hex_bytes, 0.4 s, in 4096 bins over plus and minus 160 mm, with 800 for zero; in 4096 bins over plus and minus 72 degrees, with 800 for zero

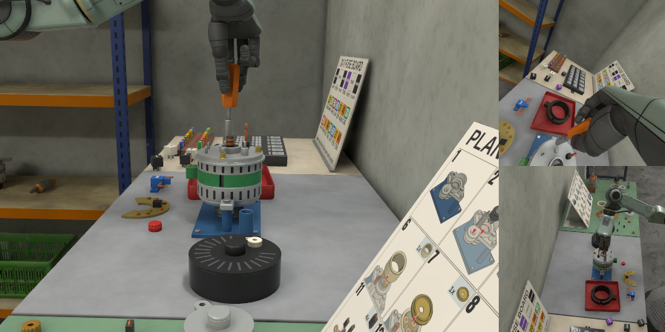R -37 67 906, 0 100 0, 29 0 96, 24, tips 20 35 149, 31 76 150, 8 79 150, -13 48 80. Base. Camera 323, 0 25 97, 100 -2 0

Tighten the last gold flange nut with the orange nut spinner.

8058028057FF7FDB1BF6582A9897667E47627BE7F474B7AF8008007C2800800800
